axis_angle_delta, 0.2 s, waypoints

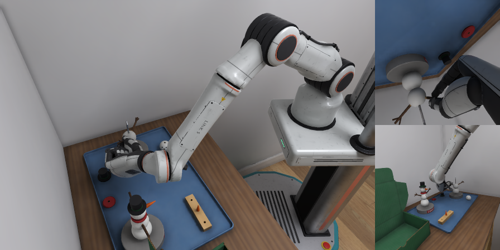R 752 86 134, 38 -92 -4, 65 30 -70, 0, tips 22 53 176, 23 76 178, 9 64 89, -14 61 80, -31 59 72. Base. Camera 544 743 814, -2 -74 -67, -100 2 1

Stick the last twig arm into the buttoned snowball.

position: -0.2 0.1 0.0; rotation: 0.17 0.02 0.98 2.5; gripper: 0.0; thumb: 0.2 1.0 -0.3; index: 0.2 -1.0 -0.3; middle: 0.0 -0.1 0.0; ring: 0.0 0.0 -0.1; little: 0.1 0.0 0.1
base: 0.0 0.0 0.0
